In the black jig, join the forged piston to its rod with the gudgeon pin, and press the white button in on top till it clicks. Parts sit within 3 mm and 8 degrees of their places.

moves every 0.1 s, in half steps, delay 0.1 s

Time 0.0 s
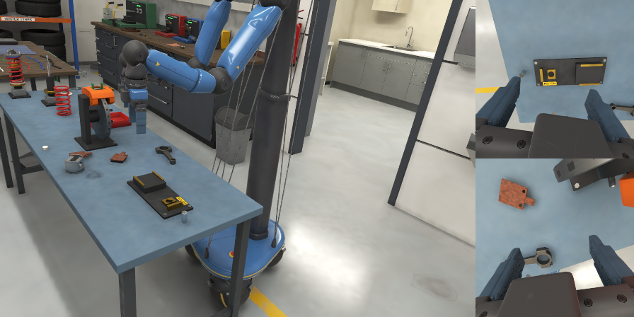C524 R385635654500600500453500588094e458583685 L430604524500600501453499588094e491570569

hold
B500499504
B501495515
B501490530
B502485545
B502481556
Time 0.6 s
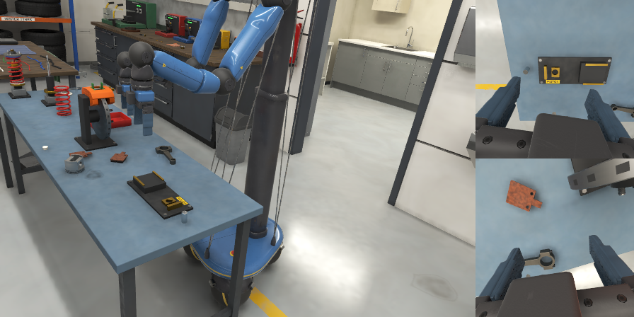C524 R384635649500600500449500586094e456583684 L435604521500600501449499586094e494570569

B503478564
B504477569
B504477570
B504478568
B503480563
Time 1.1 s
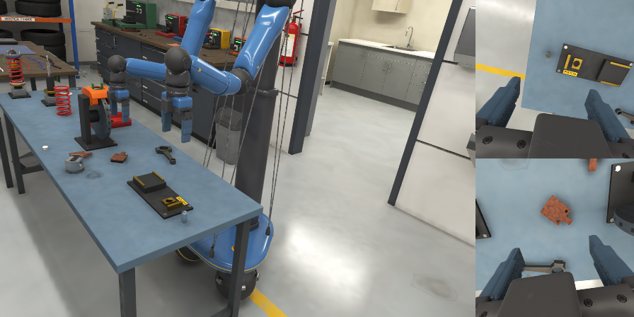C524 R383635621500600500428500569094e444583675 L466604512500600500428499569094e509570573

B503482554
B502486542
B501491529
B500496514
L502500499
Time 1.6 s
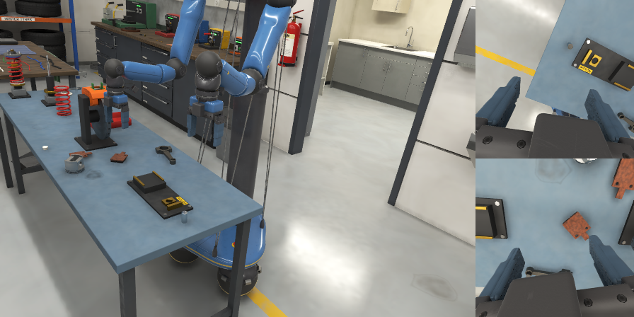C524 R386635604500600500418500557094e437583666 L486604510500600500418499557094e519570578

hold
hold
hold
hold
hold
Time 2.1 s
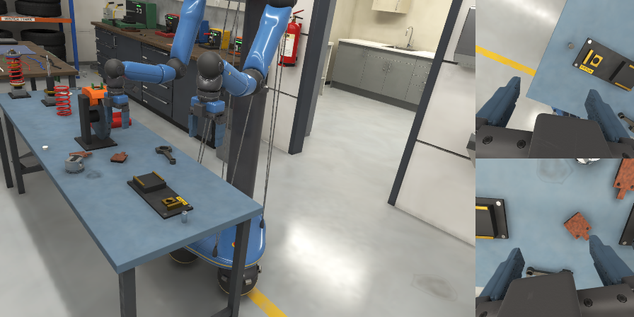C524 R387635604500600500418500557094e437583666 L486604510499600500418499557094e519570578

R500504500 L500504500
R500514500e500516500 L500516500e500516500
R500528500e500532500 L502530501e500532500
R500542500e500542500 L501540502e500542500
R500550500e501542502 L499548498e501542502
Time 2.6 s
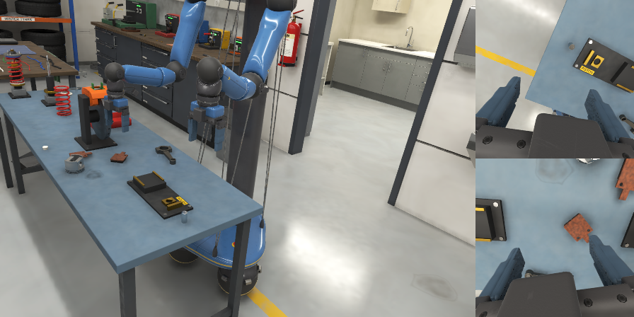C524 R386638604500600500418500557094e436586666 L486608510500600500418499557094e519573578

R500550500e501542502 L500550500e501542502
R500542500e500540500 L500542500e501542502
R501538502e500540500 L500538500e500540500
R501538502e500540500 L500538500e500540500
R500540500e500540500 L501540502e500540500
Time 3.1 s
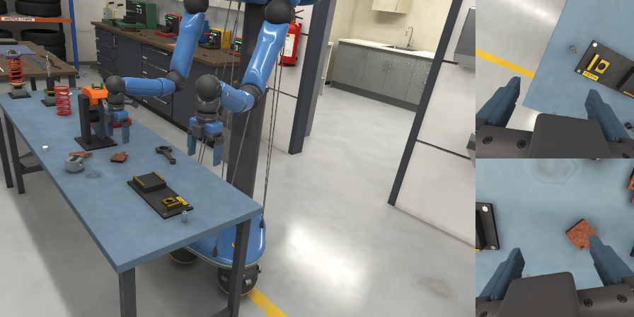C524 R386652604500600500418500557094e437598666 L486622510500600500418499557094e520585579

R500540500e500540500 L500540500e500540500
R500538500e500540500 L500538500e500540500
R500538500e500540500 L500536500e500540500
R500538500e500540500 L500538500e500540500
R500534500e500540500 L500536500e499540498
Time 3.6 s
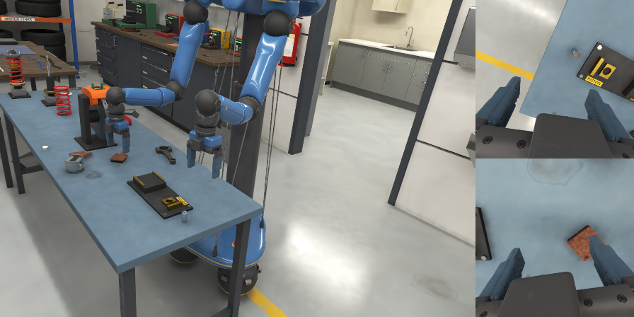C524 R386663604500600500418500557094e437609666 L486633510500600500418499557094e520596579

R500526500e500540500 L500526500e499538496
R500512500e500524500 L500512500e499522498
hold
hold
hold
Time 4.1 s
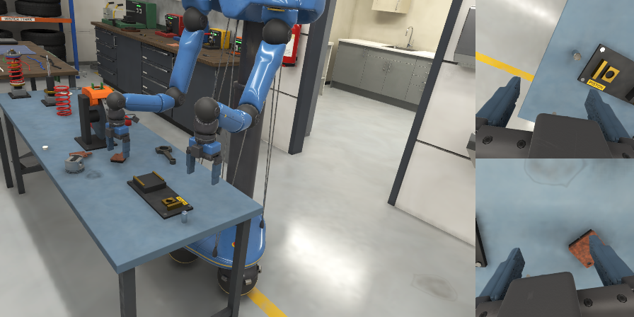C524 R386668604500600500418500557094e436617666 L486637510499600500418499557094e519603578

hold
R486500496502478508500
R470498490503454518500
R458496485507436523500
R451494483512426526500
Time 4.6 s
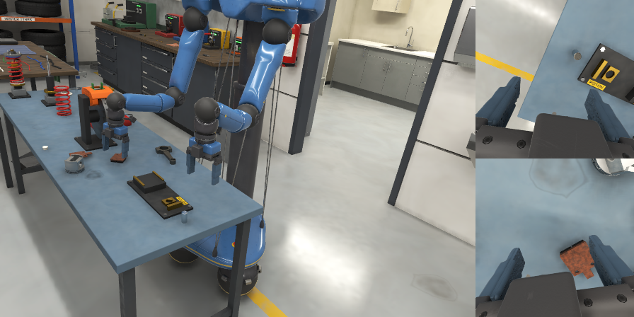C524 R382668603491600501407492536094e436616665 L486637510500600500418499557094e519603578

R449492482515422529500
R447492482519424528500
R447492482525424528500
R449492482527426528500
R449492482531428526500
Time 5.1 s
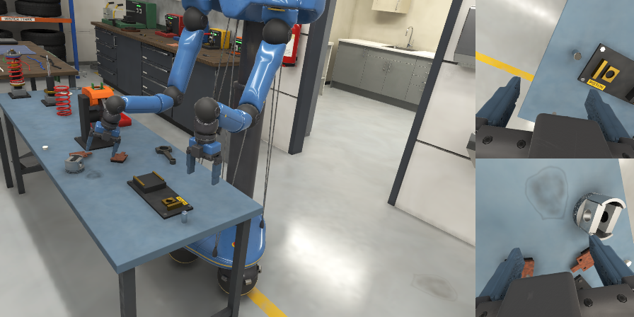C524 R367666598465593503413468462094e435615661 L486637510500600500418499557094e519603578

R449490482537428527500
R449490484541430527500
R451490483543434527500
R451492481545436526500
R453496482547442526500
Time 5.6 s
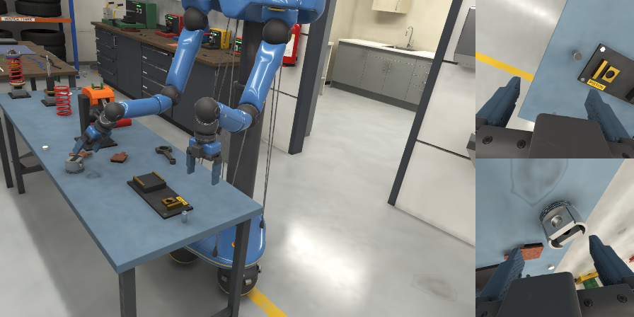C524 R353663592440580504465478409094e433613657 L486637510500600500418499557094e519603578

R465512487537458520500
R479526492524474512500
R491520498512486505500
hold
R501500502
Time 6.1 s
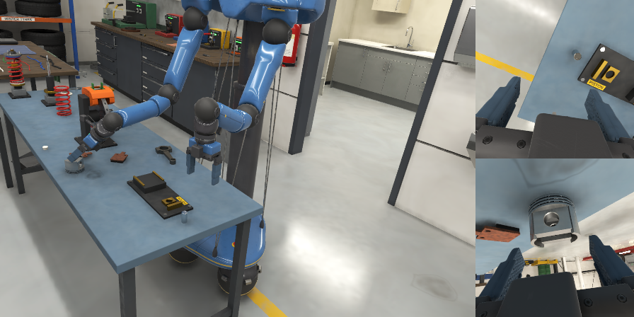C524 R346667590429571504495501400094e431611653 L486637510500600500418499557094e519603578

hold
R500504500
R496522499
R493540496
R493548498
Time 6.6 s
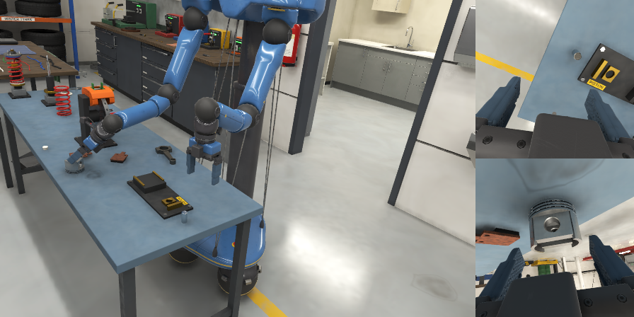C524 R346670590429571504495500400094e431611653 L486637510500600500418499557094e519603578

R494548500
R496542499
R498534499
R500520500
hold
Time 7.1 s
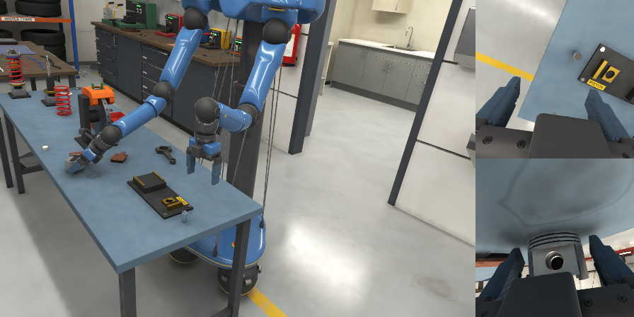C524 R344682589429571504495500400094e427607648 L486637510500600500418499557094e519603578

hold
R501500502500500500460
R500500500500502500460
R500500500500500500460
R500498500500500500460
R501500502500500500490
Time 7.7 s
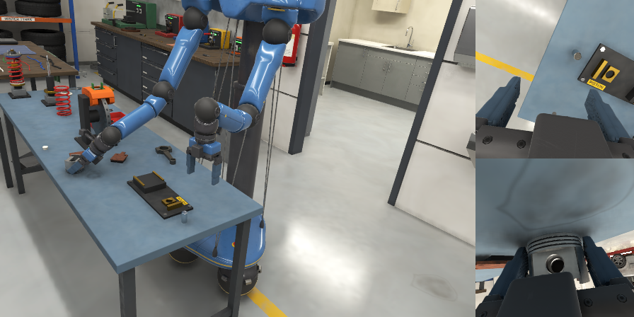C524 R344682589429571504494500400076e427607647 L486637510500600500418499557094e519603578

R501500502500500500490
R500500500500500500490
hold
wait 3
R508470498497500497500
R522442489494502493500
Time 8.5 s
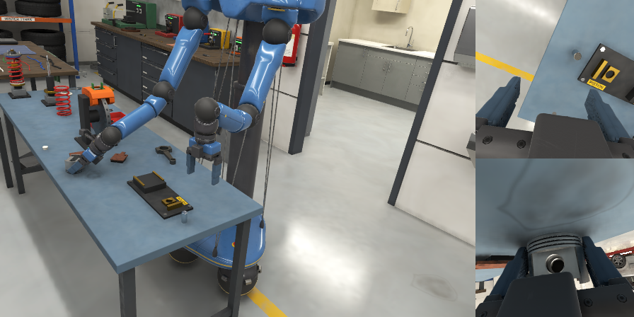C524 R345682589429571504494500400075e427607647 L486637510500600500418499557094e519603578

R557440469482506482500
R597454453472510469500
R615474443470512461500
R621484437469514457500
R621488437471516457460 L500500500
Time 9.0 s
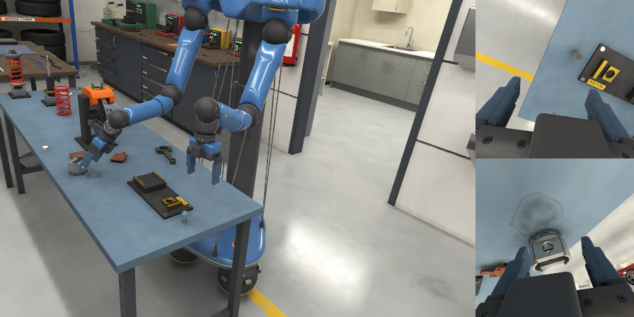C524 R366669579449586492484482403066e434612653 L486637510499600500418499557094e519603578

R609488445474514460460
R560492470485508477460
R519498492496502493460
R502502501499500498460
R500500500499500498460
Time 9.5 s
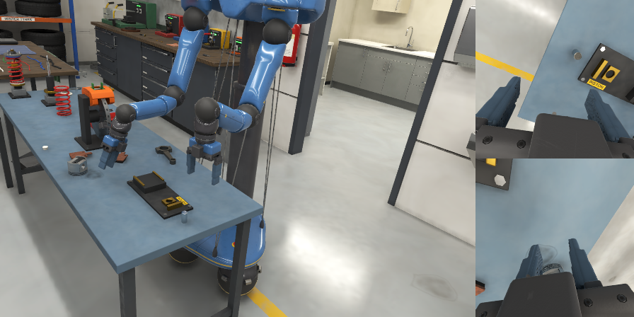C524 R384667570468593482471472408033e437612652 L486637510500600500418499557094e519603578

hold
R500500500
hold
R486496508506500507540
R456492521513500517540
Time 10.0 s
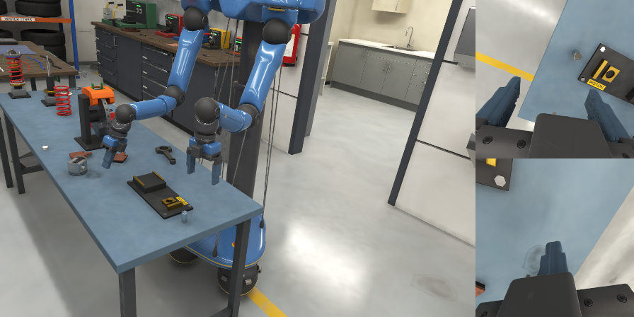C524 R384668570469593482471472408000e437612652 L486637510500600500418499557094e519603578

R427488536523498529540
R404484549534498538540
R392480552537500541540
R392480552537500541540
R417494543530500533540
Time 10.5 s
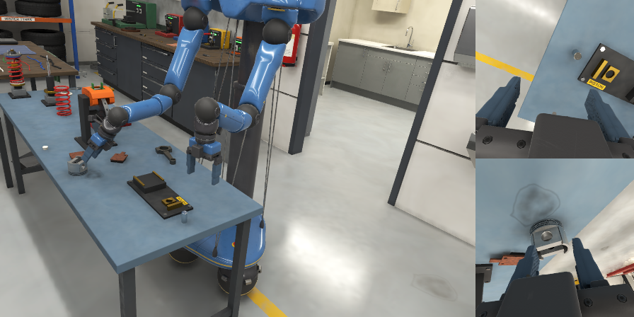C524 R361664581441581506478491403056e433609649 L486637510500600500418499557094e519603578

R451516525518500520530
R478522511509498510500
R493512504
hold
hold
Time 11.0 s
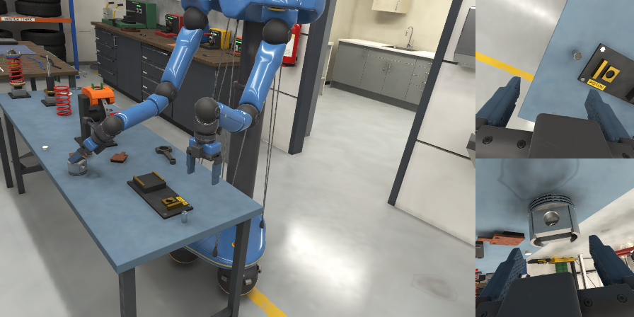C524 R351667586431571515479500402094e430607645 L486637510500600500418499557094e519603578

R500520500
R495542497500502500500
R493550498
R493548498
R496544501
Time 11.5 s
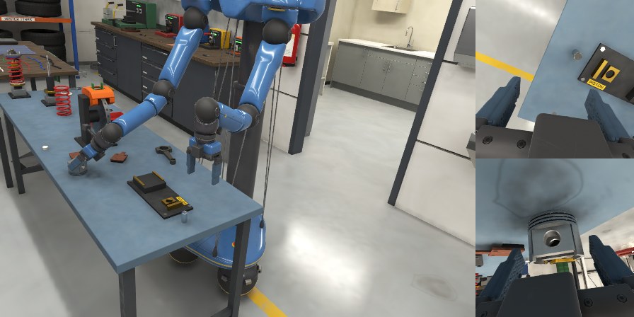C524 R350675586431571516478500402094e428604641 L486637510500600500418499557094e519603578

R498534501
R500520500
hold
hold
R501500502500500500460
R501500502500500500460
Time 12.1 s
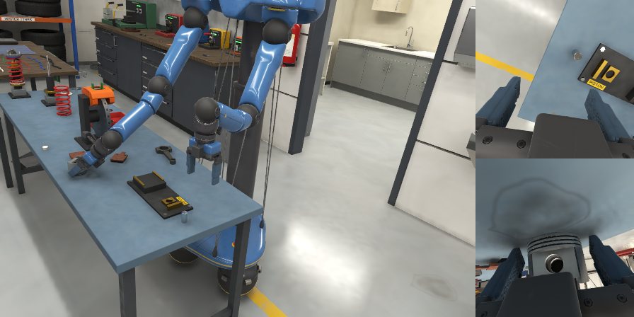C524 R349682586431571515479500402094e424598636 L486637510500600500418499557094e519603578

R500498500500500500460
hold
hold
R500500500500500500460
R500500500500500500490
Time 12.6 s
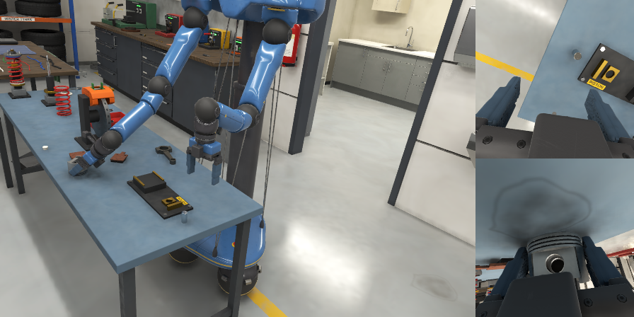C524 R349682586431571515479500402075e424598636 L486637510500600500418499557094e519603578

R500500500500500500490
R500500500500500500490
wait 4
R506474498498500499500
R513450494494500495500
R542442479486504487500
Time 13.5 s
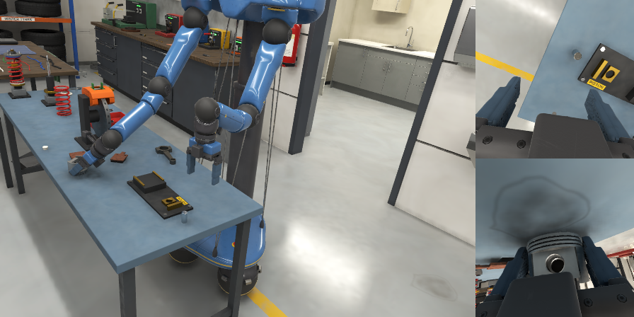C524 R350680585432571515478500402075e425601638 L486637510500600500418499557094e519603578

R581452462476508476500
R608466450470510467500
R617478443466510462500
R618482440467512460500
R618482440469514459500
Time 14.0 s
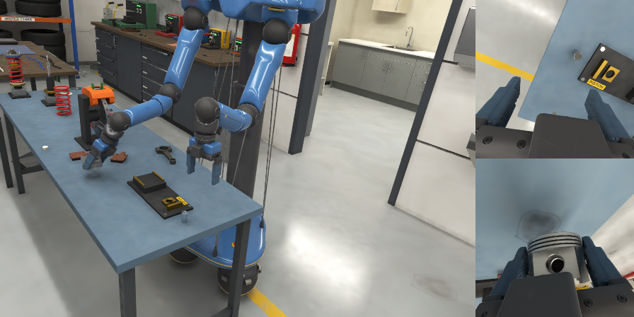C524 R372669575452588501470484406075e434609646 L486637510500600500418499557094e519603578

R619482442469514457500
R620482442469514457500
R620480442472514456500
R620478442474514453500
R620478440474514453500
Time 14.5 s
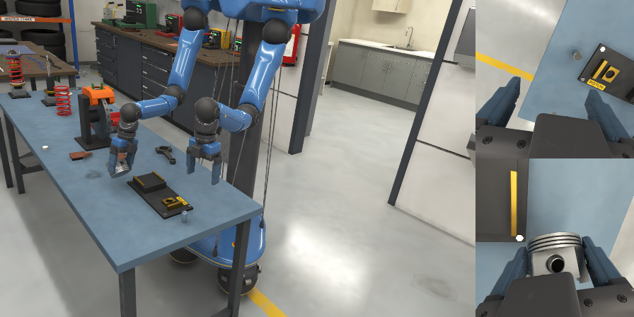C524 R404665560489597478450476417075e439610647 L486637510500600500418499557094e519603578

R620478442476514453500
R619476442478514452500
R619474442480514452500
R615476445482512451500
R608482448482512453500
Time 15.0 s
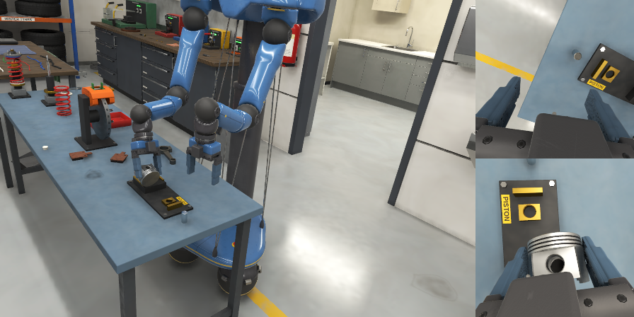C524 R437660544526586457431486429075e443610646 L486637510500600500418499557094e519603578

R584500459487510464500
R553520474491506476500
R527534486494504487500
R511538495498502494500
R504526499
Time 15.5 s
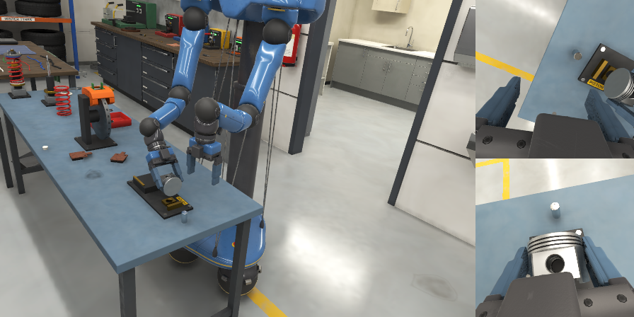C524 R456662535546571446424499435075e445609644 L486637510500600500418499557094e519603578

R500510500
hold
hold
hold
hold
R500506500
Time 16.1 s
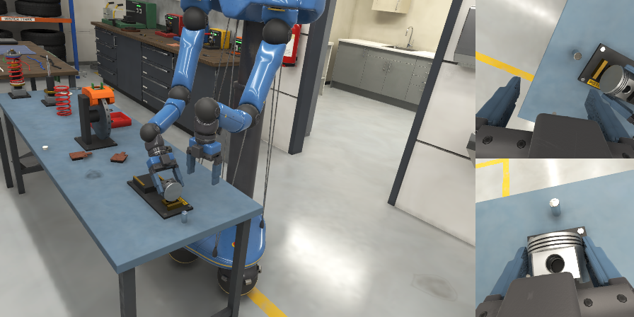C524 R457666534546571446424500435075e445609643 L486637510500600500418499557094e519603578

R501514498
R503514497
R505508496
R504512499
R500516500
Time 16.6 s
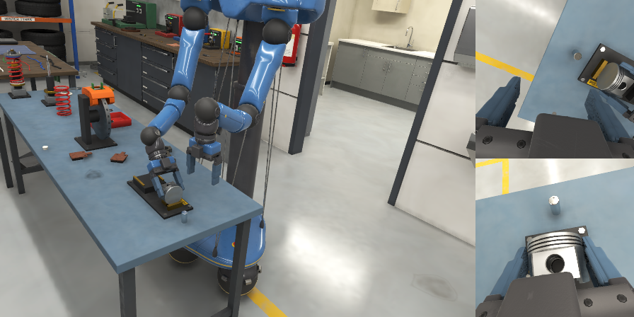C524 R458670534546571447424500435075e445608641 L486637510500600500418499557094e519603578

R502520499
R501520498
R503524497500500500500
R505524494
hold
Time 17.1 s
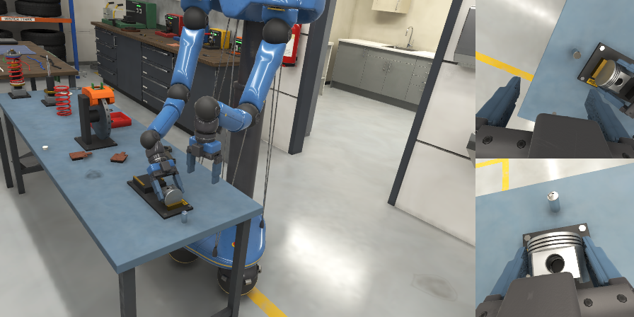C524 R457673534547570446424500435075e445606639 L486637511499600500418500557094e519603578

hold
hold
hold
hold
R501512498
R500502500500500500519
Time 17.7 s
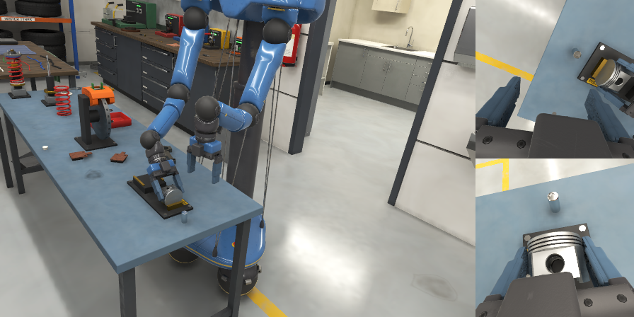C524 R457673534547570446424500435075e444606639 L486637511499600500418500557094e519603578

R500500500
hold
hold
hold
hold
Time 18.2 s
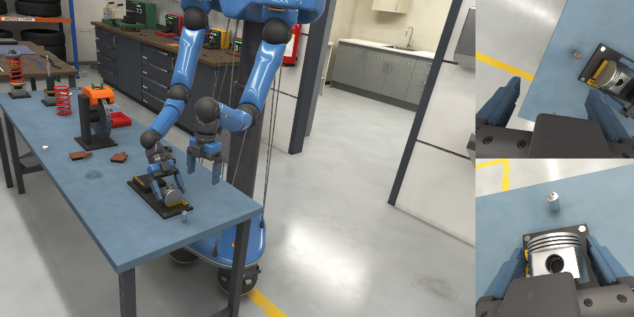C524 R457672533547570446424500435093e445607640 L486637510500600500418499557094e519603578

R501496502
R495468510
R486442525501500502460
R478434554506502505460
R474440581512502507460
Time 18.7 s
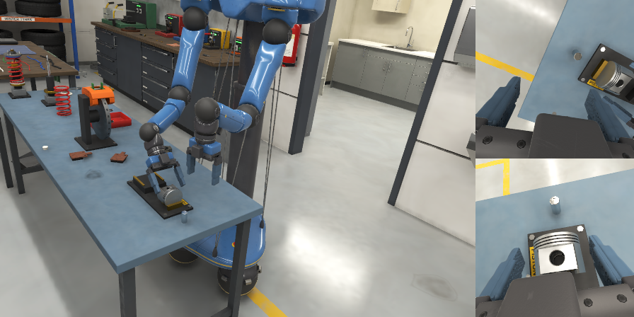C524 R455664537546571446424500435094e445609644 L486637510500600500418499557094e519603578

R472468604517504509500
R473500621522504512470
R473518629525506514500
R475522628525506514500
R475524628523506514500
